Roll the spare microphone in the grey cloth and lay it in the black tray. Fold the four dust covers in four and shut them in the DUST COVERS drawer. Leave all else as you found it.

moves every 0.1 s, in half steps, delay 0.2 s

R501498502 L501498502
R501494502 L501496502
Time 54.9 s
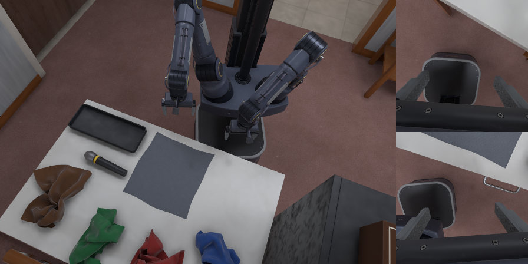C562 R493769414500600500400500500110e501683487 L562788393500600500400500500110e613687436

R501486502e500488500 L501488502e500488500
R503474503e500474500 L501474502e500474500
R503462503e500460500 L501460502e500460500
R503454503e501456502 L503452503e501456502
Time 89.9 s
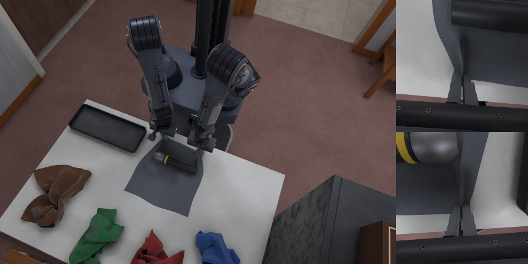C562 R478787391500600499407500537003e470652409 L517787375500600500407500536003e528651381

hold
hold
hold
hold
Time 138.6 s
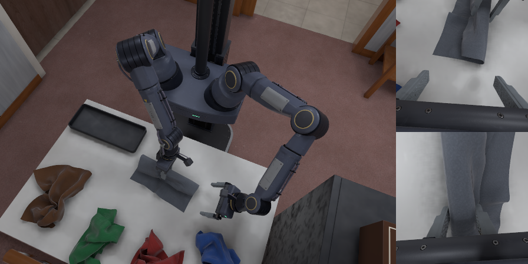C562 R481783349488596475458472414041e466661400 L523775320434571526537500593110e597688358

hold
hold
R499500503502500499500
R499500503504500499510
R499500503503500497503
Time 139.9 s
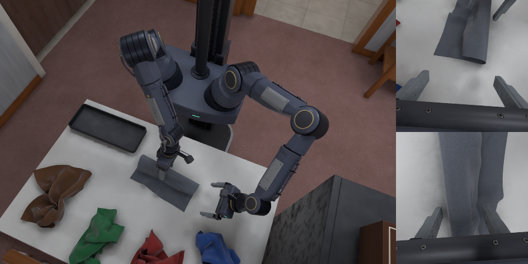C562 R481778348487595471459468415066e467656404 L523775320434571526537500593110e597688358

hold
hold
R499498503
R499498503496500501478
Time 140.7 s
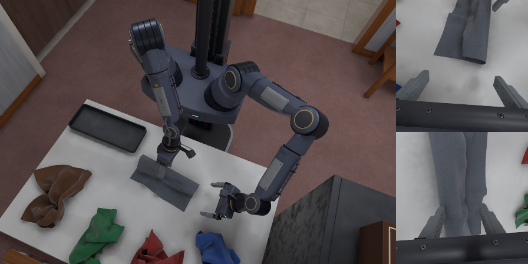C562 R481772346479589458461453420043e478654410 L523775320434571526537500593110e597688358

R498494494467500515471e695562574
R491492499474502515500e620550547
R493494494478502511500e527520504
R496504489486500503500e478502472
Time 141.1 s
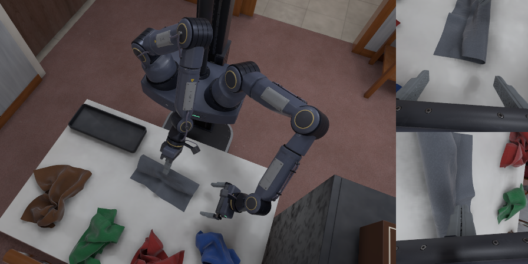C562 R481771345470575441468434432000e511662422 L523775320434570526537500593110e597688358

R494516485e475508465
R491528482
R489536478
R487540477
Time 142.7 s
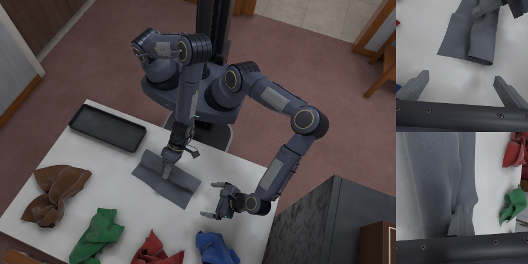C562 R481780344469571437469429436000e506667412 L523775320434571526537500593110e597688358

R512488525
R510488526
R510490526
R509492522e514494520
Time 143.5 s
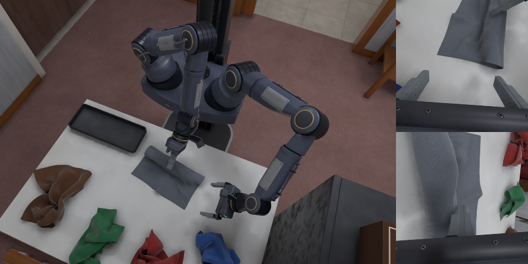C562 R485776353469571436469429436000e509663419 L523775320434571526537500593110e597688358

R506496515
R504496516
R503498514
R506498515
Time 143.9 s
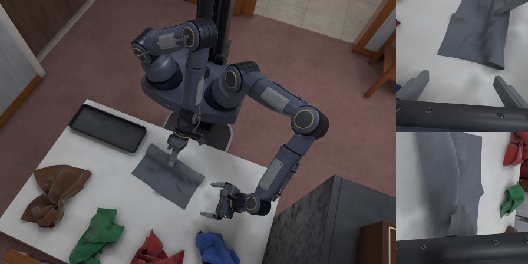C562 R486776355469571436469429436000e510662422 L523775320434571526537500593110e597688358

R507498517
R505500517
R504500516
R506500515
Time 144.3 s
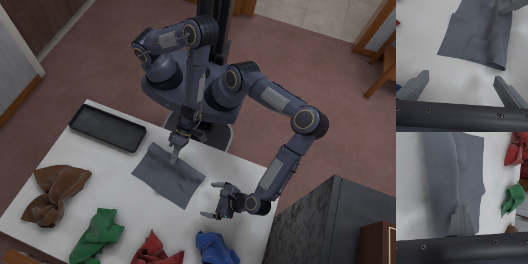C562 R488775358469571436469429436000e511661423 L523775320434571526537500593110e597688358

R505500513
hold
hold
hold
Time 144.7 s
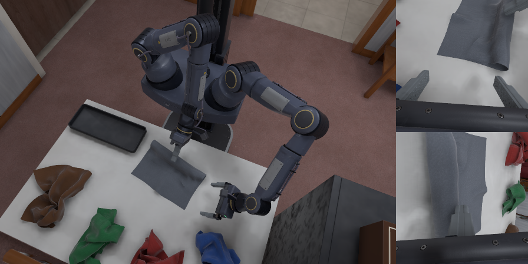C562 R489775360469571436469429436000e512661425 L523775320434571526537500593110e597688358

hold
R492488497509506496500
R486476491516510492500
R485476484521512487500
R484490487521512487500
R486510486517508489500
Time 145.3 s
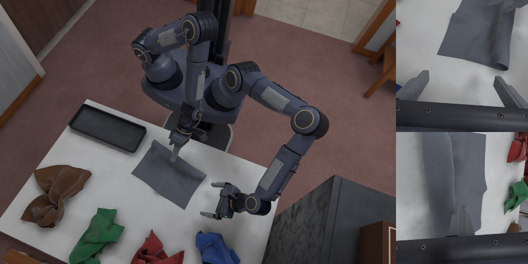C562 R487773358469576443464435433000e504656424 L523775320434571526537500593110e597688358

R485526489512506493500
R489536494510504494500
R492534497509504494500
R500522504507502495500
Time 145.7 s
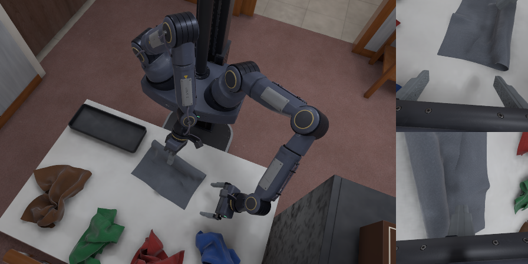C562 R484776356471584454455446429000e494656414 L523775320434571526537500593110e597688358

R508508514
R509496518500500500500
R509494518
R507492517
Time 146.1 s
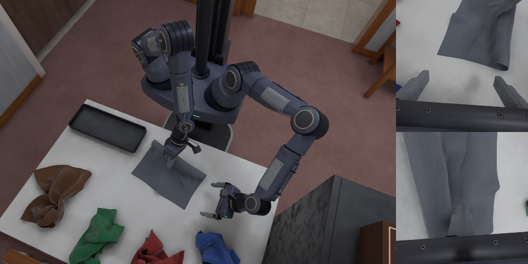C562 R485780357473587458453450427000e493657413 L523775320434571526537500593110e597688358

R507494517
R507492517
R508492516
R508492516
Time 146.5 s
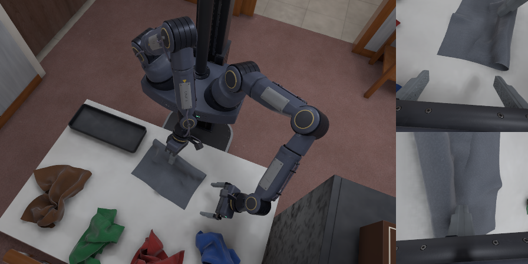C562 R486778359473586458453450427000e495656415 L523775320434571526537500593110e597688358

R508494516
R508494516
R509494518
R509496518
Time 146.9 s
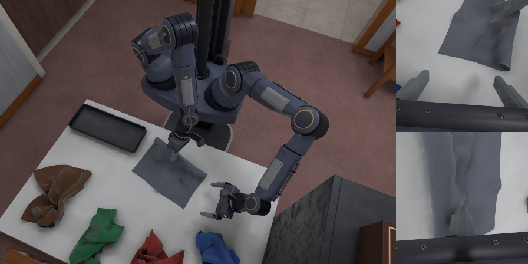C562 R488777362473586458453450427000e495654417 L523775320434571526537500593110e597688358

R509496518
R509498518
R507500519
R507500519
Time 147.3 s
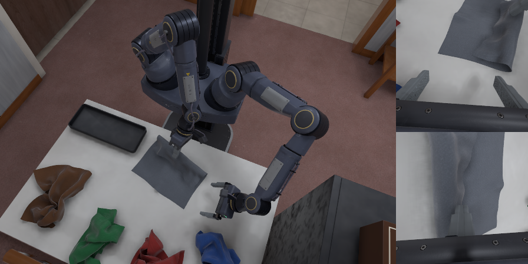C562 R490776365473586458453450427000e496653420 L523775320434571526537500593110e597688358

R509502518
R505502513
hold
hold
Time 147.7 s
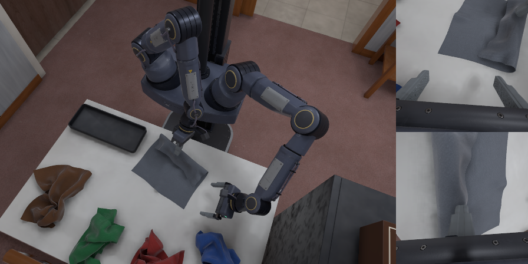C562 R492776368473586458453450427000e498653422 L523775320434571526537500593110e597688358

hold
R500488504507504495536
R500476506513508490540
R498466505516510487540
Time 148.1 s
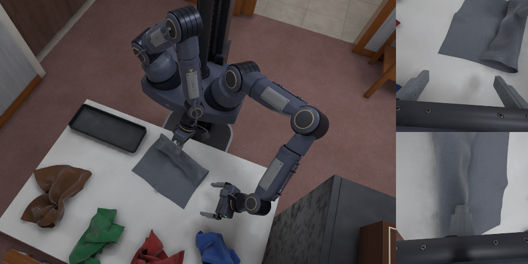C562 R493775369473587459452451427000e495652421 L523775320434571526537500593110e597688358

R498468507515510490540
R500478506510506494540
R501490504503502497540
hold
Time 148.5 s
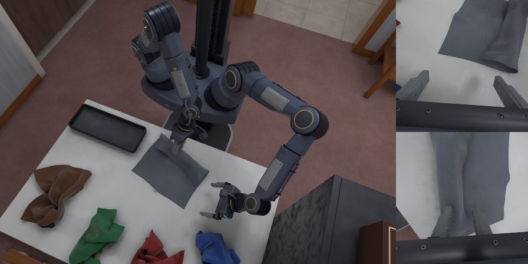C562 R492769370477593470445462426046e480648418 L523775320434571526537500593110e597688358

hold
hold
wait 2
R499516503498500501500
R500532504495500504500
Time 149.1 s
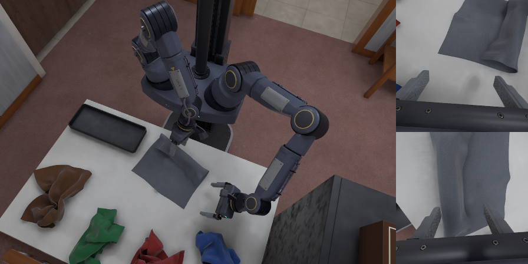C562 R493769370478593470444462426072e480647418 L523775320434571526537500593110e597688358

R500540506493500505500
R502538506493500505500
R500530504
R499524503
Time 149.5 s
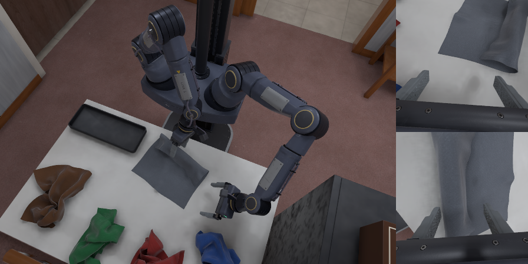C562 R493776370475591467445459427072e490652417 L523775320434571526537500593110e597688358

R498518501
R499516503500500500492
R499510503
R499504503500500500483
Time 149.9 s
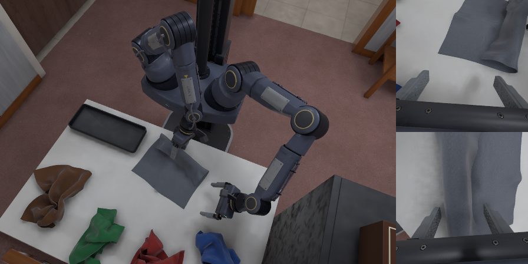C562 R493781370475591466446458428072e494655416 L523775320434571526537500593110e597688358

hold
R498500501500500500481
R498502501
R498504501500500500491
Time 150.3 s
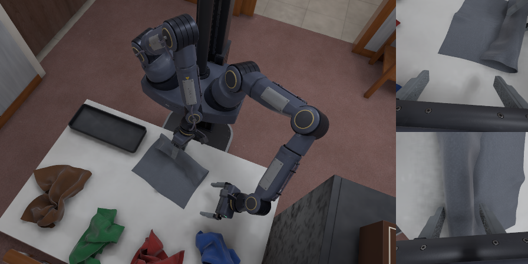C562 R493782370474591466445458428048e495655415 L523775320434571526537500593110e597688358

R498504501
R498504501499500498490
R498504501499500498490
R498504501500500500490
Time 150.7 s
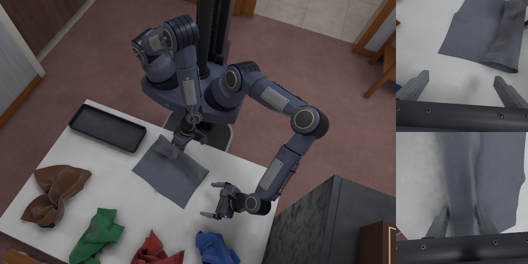C562 R493782370474591466446458428043e495656415 L523775320434571526537500593110e597688358

hold
hold
hold
hold
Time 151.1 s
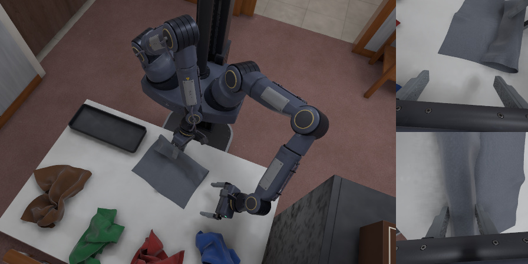C562 R493782370474590466446457428043e495656415 L523775320434571526537500593110e597688358

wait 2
R498502501504500494500
R498500501512500491500
R498498501515500488500
R498498501515500488500
R498498501516500487500
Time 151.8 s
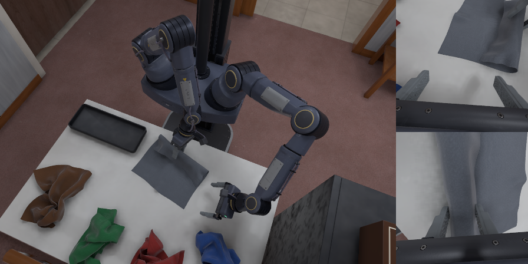C562 R492782370477593471444463426043e487655411 L523775320434571526537500593110e597688358

R499498503519500484500
R499500503523500482500
R496502501523500482490
R496502501523500482490
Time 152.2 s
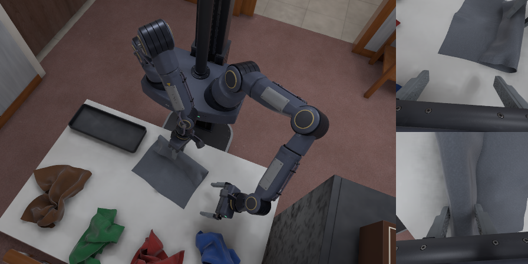C562 R492781370486597482441477422040e471655405 L523775320434571526537500593110e597688358

R496502501522500480490
R499502503522500480500
R500504504523500482500
R498504505523500482500
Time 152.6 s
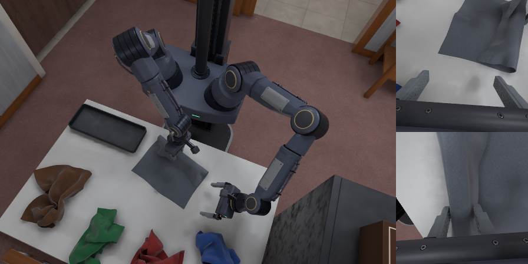C562 R492780369498600497440497420039e454660401 L523775320434571526537500593110e597688358

R497504503525500482500
R498504505525500482500
R500504504525500482490
R500504504525500482500
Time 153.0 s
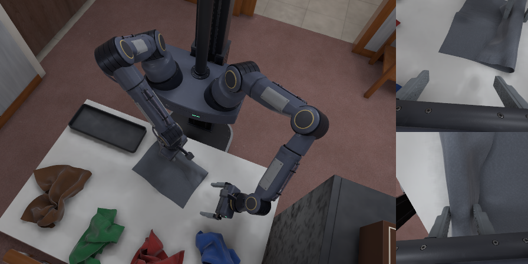C562 R492780368510599513441517421038e443667397 L523775320434571526537500593110e597688358

R499504503525500482500
R498504505522500480490
R498504505522500480490
R497504503525500482490
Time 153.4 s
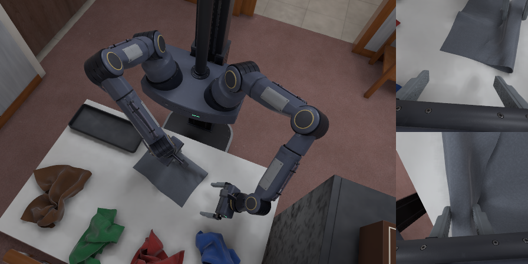C562 R491780368522593530444537426035e435676393 L523775320434571526537500593110e597688358

R499502503525500482500
R499502503525500482500
R500502504523500482500
R497504503515500488500
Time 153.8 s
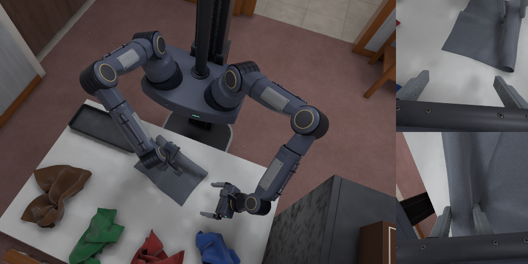C562 R491779367533583544450555434035e430686390 L523775320434571526537500593110e597688358

R496506501
R496506500
R495508498
R494510496500500500500
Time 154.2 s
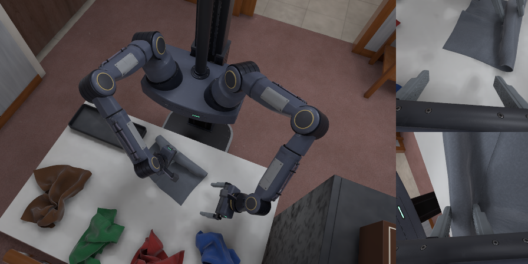C562 R490779367539577551454564439034e429690389 L523775320434571526537500593110e597688358

R492512497
hold
hold
hold
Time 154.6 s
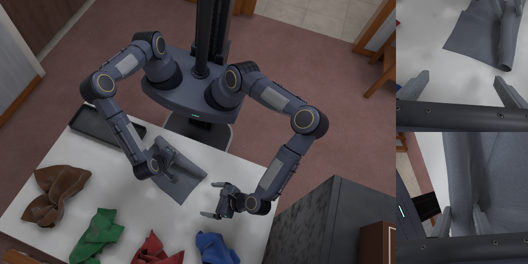C562 R490780366540576552455566440034e429692389 L523775320434571526537500593110e597688358

R496510501
R496506500497500503515
R494502500
R494496500
R496480500495500504500
R497462499493500505500
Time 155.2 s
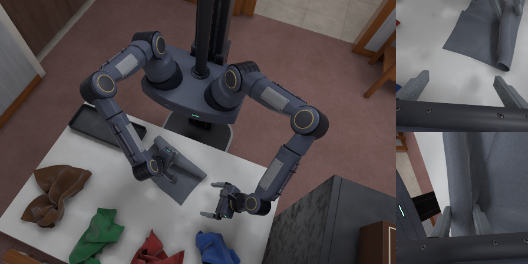C562 R489780365539576552454565439044e429691389 L523775320434571526537500593110e597688358

R497454497493500505500
R496458500494500502500
R496472501496500501500
R498488501
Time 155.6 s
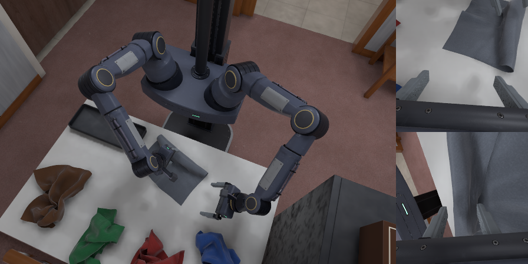C562 R489773365537579549452561437049e429684392 L523775320434571526537500593110e597688358

hold
hold
R504502505490498506504
R509504507482496514508
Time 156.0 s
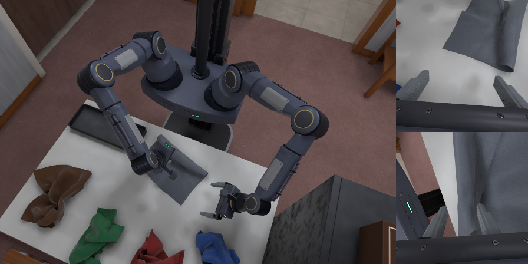C562 R488770364536580548452560436049e429683392 L523775320434571526537500593110e597688358

R514502509478496515500
R514504507476496516511
R513504506476496516500
R513504506478496515500
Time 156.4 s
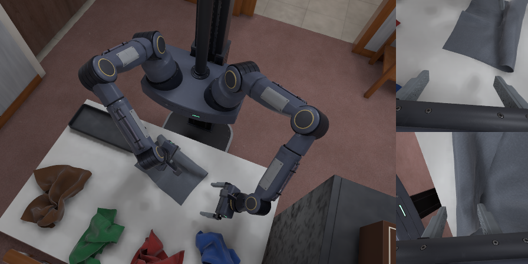C562 R491771365528588539449548429060e433676394 L523775320434571526537500593110e597688358

R507514506487498510500
R501524504
R499530503
R499530503
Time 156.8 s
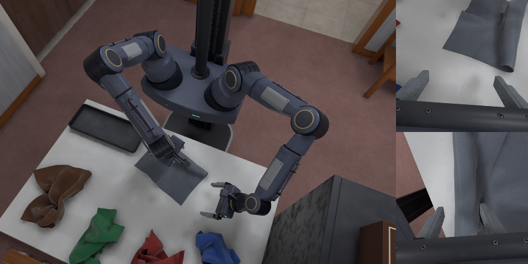C562 R493773366520594528447534423060e438672395 L523775320434571526537500593110e597688358

R499526503
R501524504500500500497
R501520504
R501520504
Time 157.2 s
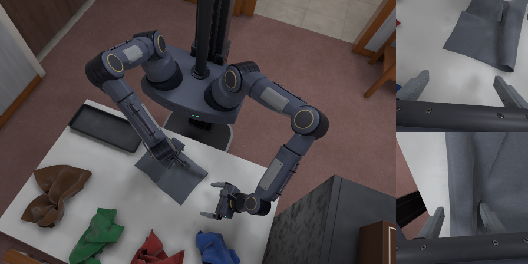C562 R493779366520594528447534423060e438675393 L523775320434571526537500593110e597688358

R500514504498500501491
R500508504500500500482
R500506504500500500500
R499506503500500500490
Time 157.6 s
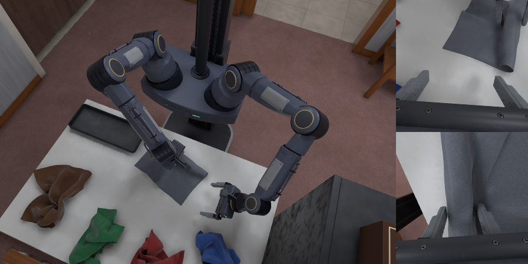C562 R493783367519594528447534422044e439677392 L523775320434571526537500593110e597688358

R499506503500500500490
R499506503500500500490
hold
hold
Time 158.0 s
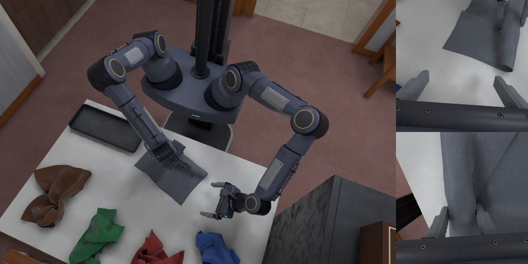C562 R493783366519594528446534423043e439677391 L523775320434571526537500593110e597688358

hold
hold
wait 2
R500502506496498501500
R502498510491500506500
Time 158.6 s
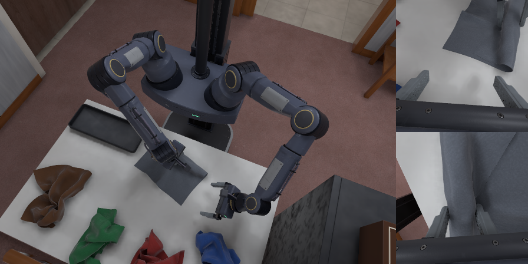C562 R493783366519594528446534423043e439677391 L523775320434571526537500593110e597688358

R504498511485500510500
R505498513479502513500
R508498514478502515500
R508498516476504516500e550460519
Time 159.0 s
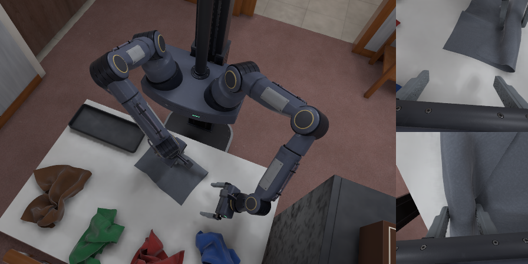C562 R494783368513597519444523420043e444671394 L523775320434571526537500593110e597688358

R510498515477504518500
R508498516477504518490
R508500516477502518490
R507500517477502518490
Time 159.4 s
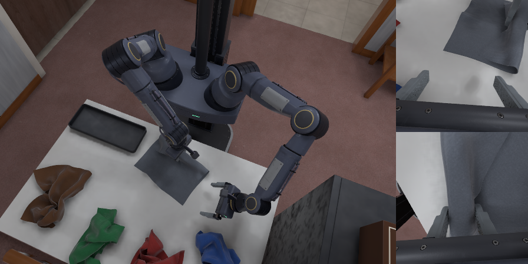C562 R496783370501600502441502420041e456663398 L523775320434571526537500593110e597688358

R507500517477504518500
R508502516477504518500
R508502514477502518500
R505502513479502517500
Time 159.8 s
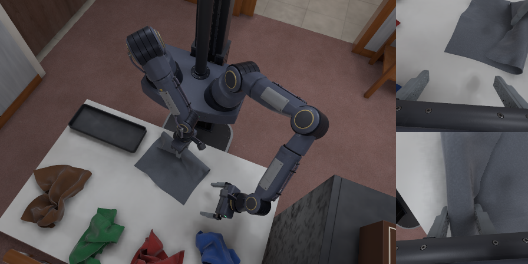C562 R498783373488598485440481422040e475657405 L523775320434571526537500593110e597688358

R504504511484502513500
R504506509488502509500
hold
R500504506
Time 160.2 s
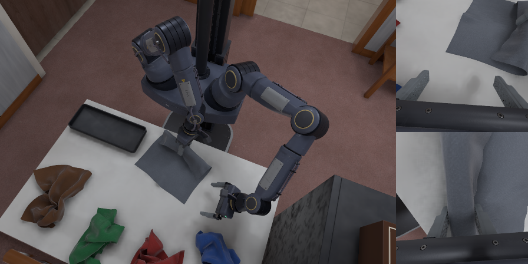C562 R499783375479594473442466426040e492656414 L523775320434571526537500593110e597688358

R500504504
hold
R500504504503500497500
R499504503510500492500
R499504503516500487500
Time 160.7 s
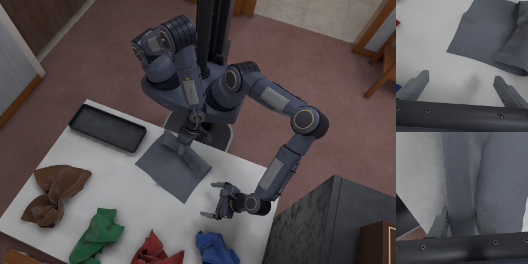C562 R499783375478594473442465427040e493656414 L523775320434571526537500593110e597688358

R498504501519500484500
R498502501519500484500
R498500501519500484500
R498500501519500484500
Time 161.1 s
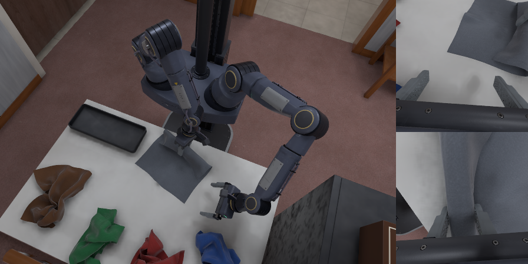C562 R499784375487598484439480424040e479656407 L523775320434571526537500593110e597688358

R498498501521500483500
R498498501519500484500
R498498501519500484500
R498498501518500484500
